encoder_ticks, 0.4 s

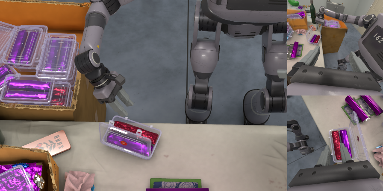R joints 38 66 -26 79 -80 83 -72, 481 -429 140, 25 52 -82, 94 -33 8, 33. L joints 70 24 -39 86 -62 89 -44, 435 37 360, -30 -85 -43, -95 31 4, 94. Torso joints 301. Camera 1276 -286 1448, -54 -6 -84, -6 100 -3
2479,2798,1747,2944,1141,2997,1234,33,2841,2318,1609,3022,1338,3059,1552,94,301

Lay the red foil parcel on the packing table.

2489,2698,1740,2729,1196,3030,1074,33,2840,2319,1610,3022,1339,3059,1552,94,301
